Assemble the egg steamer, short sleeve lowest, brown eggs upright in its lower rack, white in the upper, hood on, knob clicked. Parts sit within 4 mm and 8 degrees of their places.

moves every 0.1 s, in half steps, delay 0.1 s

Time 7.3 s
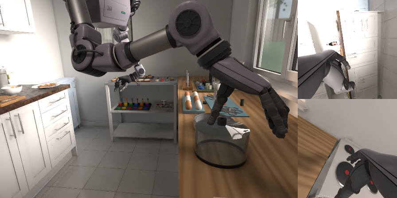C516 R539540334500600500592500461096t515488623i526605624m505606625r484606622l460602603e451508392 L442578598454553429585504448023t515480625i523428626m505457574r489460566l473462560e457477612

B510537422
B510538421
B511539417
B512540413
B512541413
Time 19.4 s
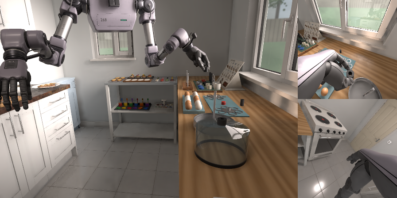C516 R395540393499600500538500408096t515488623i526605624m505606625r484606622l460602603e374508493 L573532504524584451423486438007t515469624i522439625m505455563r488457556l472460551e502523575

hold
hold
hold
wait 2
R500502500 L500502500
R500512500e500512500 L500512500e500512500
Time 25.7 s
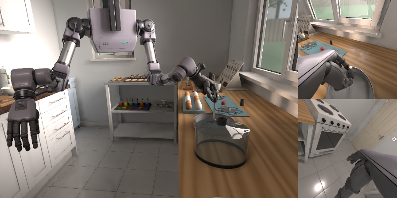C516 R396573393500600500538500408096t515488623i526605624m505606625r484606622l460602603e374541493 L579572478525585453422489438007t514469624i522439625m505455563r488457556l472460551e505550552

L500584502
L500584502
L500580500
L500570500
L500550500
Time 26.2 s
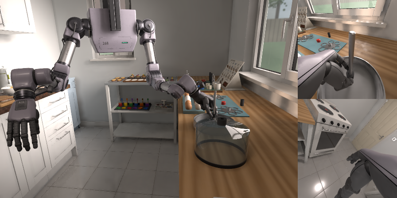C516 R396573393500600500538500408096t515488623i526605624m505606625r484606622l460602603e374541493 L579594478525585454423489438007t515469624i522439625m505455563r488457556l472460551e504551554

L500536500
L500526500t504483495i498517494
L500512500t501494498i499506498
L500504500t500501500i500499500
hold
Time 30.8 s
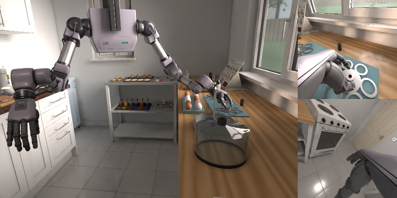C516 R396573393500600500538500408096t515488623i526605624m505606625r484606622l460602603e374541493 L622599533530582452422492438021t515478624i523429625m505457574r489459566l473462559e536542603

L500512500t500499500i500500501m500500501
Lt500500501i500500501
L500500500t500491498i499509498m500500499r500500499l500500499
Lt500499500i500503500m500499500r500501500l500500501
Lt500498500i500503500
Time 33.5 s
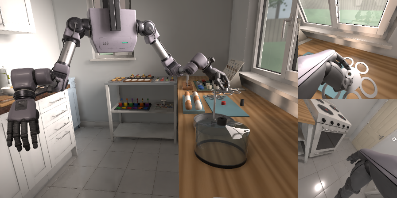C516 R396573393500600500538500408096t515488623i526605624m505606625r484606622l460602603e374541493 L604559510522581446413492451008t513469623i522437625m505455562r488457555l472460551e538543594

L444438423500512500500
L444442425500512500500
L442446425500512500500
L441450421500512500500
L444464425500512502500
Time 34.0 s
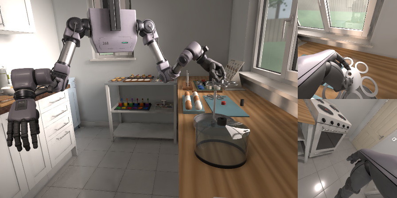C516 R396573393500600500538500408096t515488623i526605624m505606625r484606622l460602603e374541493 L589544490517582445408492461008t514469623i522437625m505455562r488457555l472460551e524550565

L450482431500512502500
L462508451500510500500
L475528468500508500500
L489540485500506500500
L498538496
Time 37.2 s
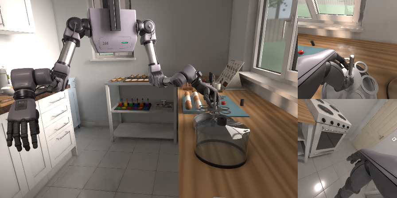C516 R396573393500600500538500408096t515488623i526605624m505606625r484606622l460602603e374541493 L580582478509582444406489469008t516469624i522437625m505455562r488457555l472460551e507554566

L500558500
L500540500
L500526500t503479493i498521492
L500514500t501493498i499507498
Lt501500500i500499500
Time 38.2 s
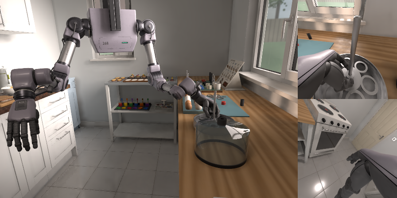C516 R396573393500600500538500408096t515488623i526605624m505606625r484606622l460602603e374541493 L580595478510582443406489469012t515472624i522435625m505455562r488457555l472460551e507554566

Lt500508500i501491500m500502507r500503506l501502505
Li501494500m500502507r500502507l501502505
Li500498500m500501507r500501506l500501505
Lm500500505r500500504l500500504
Lr500500503
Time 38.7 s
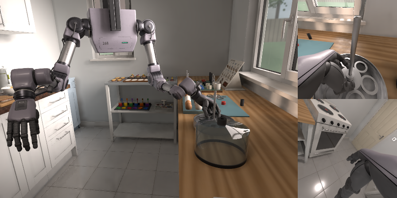C516 R396573393500600500538500408096t515488623i526605624m505606625r484606622l460602603e374541493 L580595478510582443406489469023t515480624i523427625m505457571r489460563l473463557e507554566

Lm500499502
Ll500500501
hold
hold
L497486508
L496470522t500499500
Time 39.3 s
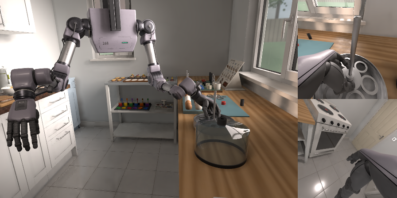C516 R396573393500600500538500408096t515488623i526605624m505606625r484606622l460602603e374541493 L579594479510582443406489468024t515481624i523427625m505456574r489460566l473462560e507554567

L500460544500498500500t500496500i500503500
L509462563500494498500t501487498i499512498m500500498r500500498l500500498
L525472582500490498500t500499500i500501500m500501500r500501500l500501500
L540484594500486500500t500504501i501496501m500500501l500500501
L556494595500486500500m500500501l500500501
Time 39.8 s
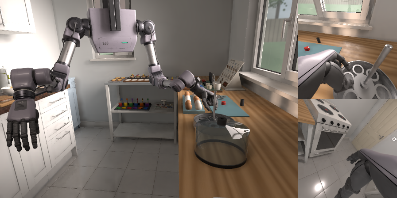C516 R396573393500600500538500408096t515488623i526605624m505606625r484606622l460602603e374541493 L584585496514582444408490462018t515476624i523430625m505457574r489460565l473463559e511555583

L564500592500484498500r500500501
L571504586500484498500
L575506583500484500500
L580506579500484500500
L584504577500484498500
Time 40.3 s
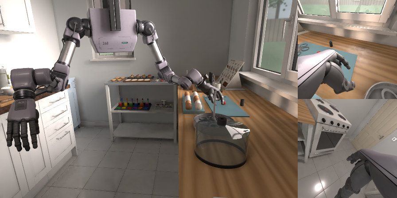C516 R396573393500600500538500408096t515488623i526605624m505606625r484606622l460602603e374541493 L603586519522581446414490450023t515480625i523427626m505456574r489460566l473463560e529546603

L584504575502484498500
L584504575502482500500
L584504573500482500500
L584504573500484498500
L584504575502484498500
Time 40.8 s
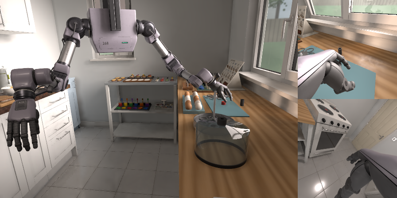C516 R396573393500600500538500408096t515488623i526605624m505606625r484606622l460602603e374541493 L626588538530581450422491438023t515480625i523427626m505456574r489460566l473463560e545533613

L584502575502482500500
L582502573502482500500
L582504575502482500500
L578508573502480498500
L569510564500480498500
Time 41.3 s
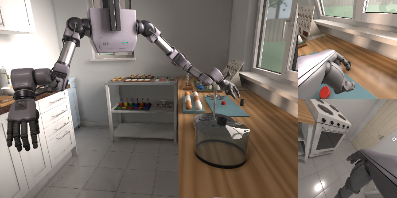C516 R396573393500600500538500408096t515488623i526605624m505606625r484606622l460602603e374541493 L648589558538582457433492426023t515480625i523427626m505456574r489460566l473463560e553525612

L550514546500484500500
L530514525502488500500
L513512509
hold
hold
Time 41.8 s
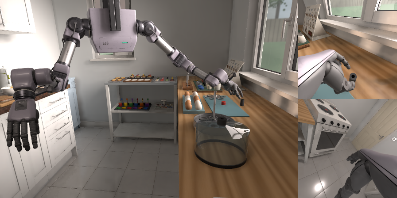C516 R396573393500600500538500408096t515488623i526605624m505606625r484606622l460602603e374541493 L656591565541582461440492420023t515480625i523427626m505456574r489460566l473463560e554527606

hold
L502508496
L508520495
L511534491
L511540491t500497500i500502500
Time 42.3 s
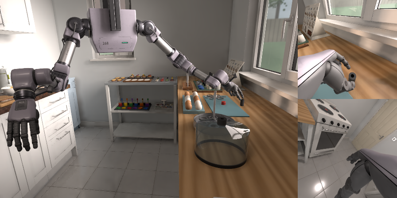C516 R396573393500600500538500408096t515488623i526605624m505606625r484606622l460602603e374541493 L657595564542582461440492420023t515480625i523427626m505456574r489460566l473463560e553530601

L505536492t500498500i500501500
L502526496t500492499i499507499m500500499r500500499l500500499
Lt500498500i500502500m500500501r500499500l500500499
L500504500t500497499i500503499m500500501
Lt500490498i499510498m500500498r500500498l500500499
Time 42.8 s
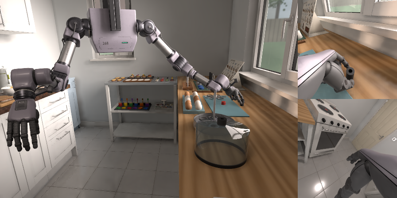C516 R396573393500600500538500408096t515488623i526605624m505606625r484606622l460602603e374541493 L658601563542582461440492420015t515475624i522432625m505456575r489460566l473463559e552533593

Lt500499500i500501500m500500499r500501500l500500501
Lt500499501i500502501r500500501
Lt501496499i500504499r500500501l500500501
Lt501485496i499515495m500500497r500500497l500500498
Lt502478493i498521492r500500497
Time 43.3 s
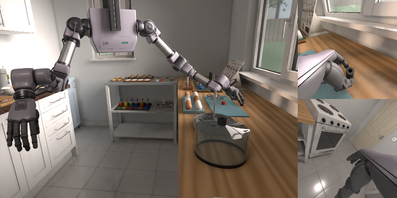C516 R396573393500600500538500408096t515488623i526605624m505606625r484606622l460602603e374541493 L658601563542582461440492420008t515470624i522437625m505456573r489460565l473463559e552533594

Lm500500497r500500497l500500497
Lm500500497r500500497
Lt505480493m500500497l500500498
Lm500500497r500500497l500500498
L500498502m500500497r500499497l500500498
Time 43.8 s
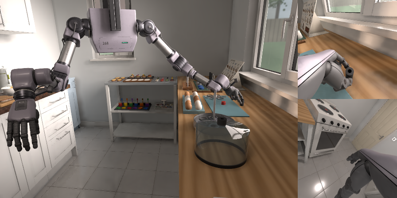C516 R396573393500600500538500408096t515488623i526605624m505606625r484606622l460602603e374541493 L658601563542582461440492420006t513468623i522438625m505456568r489460560l473463555e552533594

L500486500
L496472496t506481494i498520492m500500497r500499498l500499498
L484462481500502500500
L467456465500504500500m500499498r500499498l500499498
L450454446498508500500
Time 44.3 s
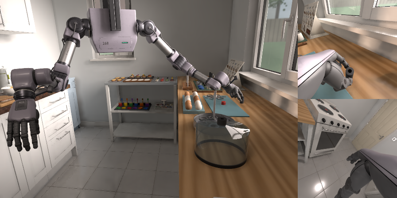C516 R396573393500600500538500408096t515488623i526605624m505606625r484606622l460602603e374541493 L655593560541582460439492421006t513468623i522438625m505456564r488459557l473462553e552531601

L441454433498508502500
L438452426500508502500t506481493m500499499r500499499l500499499
L434452422500508502500
L434456424498508502500
L434456424498508500500
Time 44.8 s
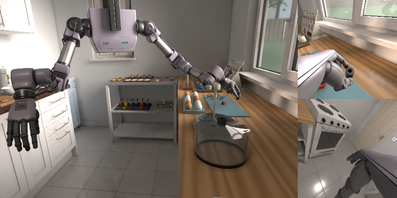C516 R396573393500600500538500408096t515488623i526605624m505606625r484606622l460602603e374541493 L638581541538582457434491425007t514468623i522437625m505455562r488457555l472460551e550531605

L434458424500508500500
L432456422500508502500
L432456422498508502500
L432456424498508502500
L432458426500508502500
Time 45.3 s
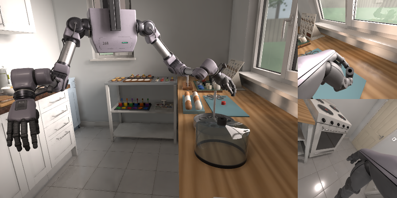C516 R396573393500600500538500408096t515488623i526605624m505606625r484606622l460602603e374541493 L620570521534582454429490430007t514468623i522437625m505455562r488457555l472460551e543540595

L434458426500510502500
L432454424500510500500
L432454426498508500500
L432456426498508502500
L434456426500508502500
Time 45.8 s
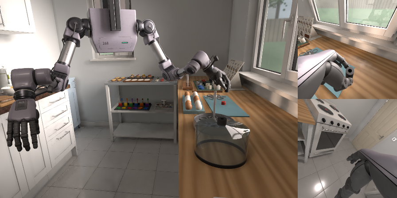C516 R396573393500600500538500408096t515488623i526605624m505606625r484606622l460602603e374541493 L602558502530582451424489436007t514468623i522437625m505455562r488457555l472460551e530548574

L434456426500508500500
L434456426498508500500
L436460430498510502500
L439462433500510502500
L451474444500508502500
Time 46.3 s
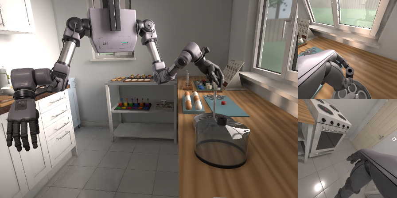C516 R396573393500600500538500408096t515488623i526605624m505606625r484606622l460602603e374541493 L585547483525582448419488442007t514468623i522437625m505455562r488457555l472460551e514548551

L463488461500506500500
L483508483500504500500t506481494l500499500
L494522496
L500518500
L500508500498502500500
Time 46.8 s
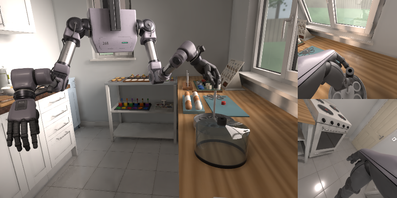C516 R396573393500600500538500408096t515488623i526605624m505606625r484606622l460602603e374541493 L580548478523582448418488445007t515469624i522438625m505455562r488457555l472460551e508548547

hold
hold
hold
L500504500
L498510500500500498500
L498512498
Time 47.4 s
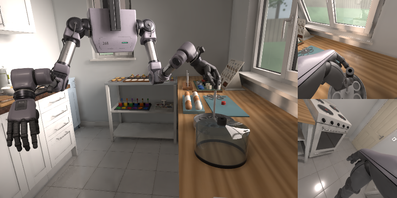C516 R396573393500600500538500408096t515488623i526605624m505606625r484606622l460602603e374541493 L580549478523582447417488445007t515469624i522438625m505455562r488457555l472460551e508548548

L498512498
L498512500
L500512500
L500512500
L500508500
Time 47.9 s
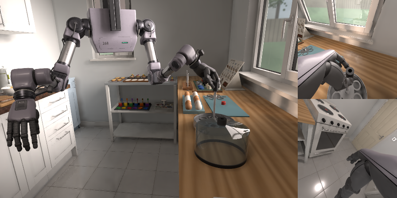C516 R396573393500600500538500408096t515488623i526605624m505606625r484606622l460602603e374541493 L579552477524582447417489445007t515469624i522438625m505455562r488457555l472460551e507549549

L500504500
hold
hold
hold
hold
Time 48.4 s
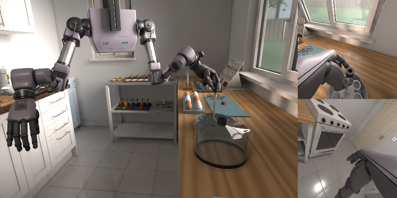C516 R396573393500600500538500408096t515488623i526605624m505606625r484606622l460602603e374541493 L579553477524582447417489445007t515469624i522438625m505455562r488457555l472460551e507549549

L500512500
L500530500
L500552500
L500570500
L500578500
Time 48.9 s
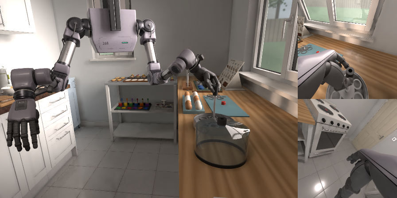C516 R396573393500600500538500408096t515488623i526605624m505606625r484606622l460602603e374541493 L579561477524582447417489445007t515469624i522438625m505455562r488457555l472460551e506551553

L500580500
L502580500
L500578500
L500562498
L500548500
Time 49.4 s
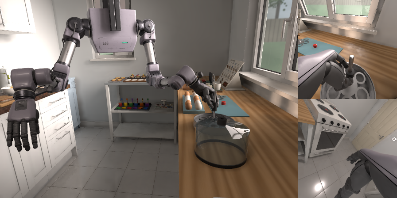C516 R396573393500600500538500408096t515488623i526605624m505606625r484606622l460602603e374541493 L579583477524582447417489445008t515469624i522438625m505455562r488457555l472460551e504552557

L502530500
L502522500t504485495i498515494
L500512500t501495499i499505499
Lt500501500i500499500
L500500498
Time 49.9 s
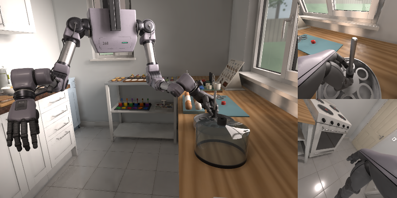C516 R396573393500600500538500408096t515488623i526605624m505606625r484606622l460602603e374541493 L580588478524582447417489445009t514470624i522437625m505455562r488457555l472460551e504553558

Li500499500
Lt501500500
Lt500503500i500497500
Lt501508500i501493500m500501503r500501503l500501502
Lt501509500i501492500m500501506r500501505l500501504
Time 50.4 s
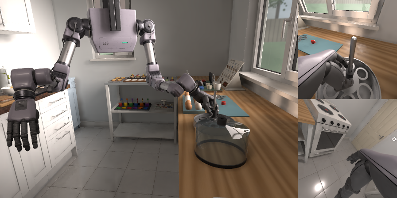C516 R396573393500600500538500408096t515488623i526605624m505606625r484606622l460602603e374541493 L580588477524582447417488445013t515472624i522434625m505455562r488457556l472460551e504553558

Lt500506500i500495500r500501506l500501504
Lm500500506r500501506l500501504
Lm500500505r500501505l500501504
Lm500501505r500501504l500501503
Ll500501502
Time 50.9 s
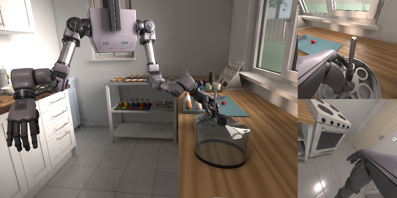C516 R396573393500600500538500408096t515488623i526605624m505606625r484606622l460602603e374541493 L580588477524582447417488445023t515480624i523428625m505456572r489459564l473462558e504553558

hold
hold
L495486508l500500501
L491474517502500500500t500502500i500497500
L485468537510504503500t500506500i500494500
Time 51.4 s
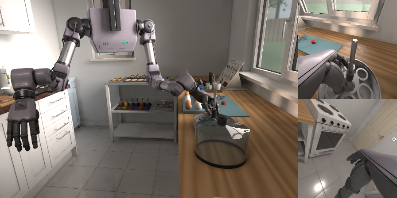C516 R396573393500600500538500408096t515488623i526605624m505606625r484606622l460602603e374541493 L579585479524582447417489445023t515480624i523427625m505457574r489460566l473462560e503553559

L481472557517508508500t500506500i500494500
L481480581521508510500
L484488597525510510500i500498500
L493496608527510510500
L501500610527510510500
